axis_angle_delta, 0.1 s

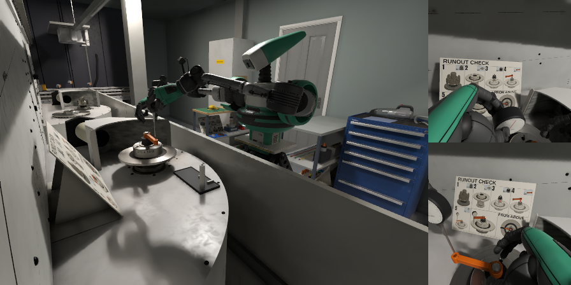R 511 -254 1188, 5 57 -82, 100 -5 2, 38, tips 15 21 124, 24 74 126, 7 74 125, -10 41 65, -22 39 57. L 535 -116 1273, 10 -71 -69, -99 -10 -4, 15, tips 15 -33 123, 23 -62 125, 6 -63 124, -10 -43 56, -22 -42 51. Base. Camera 892 749 1415, -58 -75 -31, -80 60 2

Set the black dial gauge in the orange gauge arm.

right position: -2.1 -3.2 3.0; rotation: 1.00 -0.05 0.00 2.5; gripper: 4.3; thumb: 0.0 -0.2 0.0; index: 0.0 0.2 0.0; middle: 0.0 0.2 0.0; ring: 0.0 -0.1 0.1; little: 0.1 0.0 0.2
left position: 0.0 0.0 0.0; gripper: 0.0; thumb: 0.4 -2.7 -1.1; index: -0.2 1.5 -0.5; middle: -0.1 1.3 -0.6; ring: 0.0 0.0 0.0; little: 0.0 0.0 0.0
base: 0.0 0.0 0.0
